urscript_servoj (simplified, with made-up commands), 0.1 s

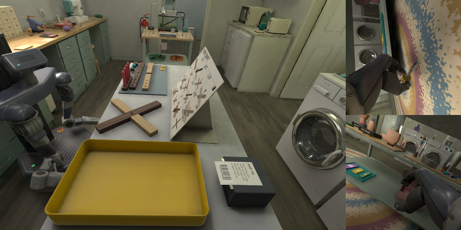R joints 20 8 42 111 61 -100 -49, 388 -345 377, 38 36 -85, 88 14 45, 54, tips 15 12 124, 24 81 125, 6 81 125, -10 40 66, -21 39 59. L joints 16 -9 17 70 70 -39 -149, 421 323 76, 56 41 -72, -59 81 0, 13, tips 15 -26 124, 15 -64 125, 7 -45 63, -10 -42 56, -22 -42 51. Torso joints 27. Base. Camera 799 -944 1276, 6 81 -58, 100 -2 6
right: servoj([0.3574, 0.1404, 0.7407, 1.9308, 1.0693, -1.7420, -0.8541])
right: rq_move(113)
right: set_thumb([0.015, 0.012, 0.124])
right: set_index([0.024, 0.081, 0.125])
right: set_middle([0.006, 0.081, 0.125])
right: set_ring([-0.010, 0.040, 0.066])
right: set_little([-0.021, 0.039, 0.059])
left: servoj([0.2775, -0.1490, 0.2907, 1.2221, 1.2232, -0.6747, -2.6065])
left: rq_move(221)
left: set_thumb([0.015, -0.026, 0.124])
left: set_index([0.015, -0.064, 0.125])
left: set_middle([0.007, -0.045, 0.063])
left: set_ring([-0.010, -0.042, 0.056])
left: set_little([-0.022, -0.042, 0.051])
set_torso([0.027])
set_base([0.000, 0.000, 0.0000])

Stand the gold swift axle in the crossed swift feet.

right: set_thumb([0.015, 0.013, 0.124])
right: set_middle([0.006, 0.082, 0.125])
left: servoj([0.2703, -0.1822, 0.2872, 1.3353, 1.1419, -0.6995, -2.4845])
left: rq_move(255)
left: set_thumb([0.016, -0.041, 0.120])
left: set_index([0.017, -0.049, 0.121])
left: set_ring([-0.010, -0.042, 0.057])
left: set_little([-0.021, -0.041, 0.051])
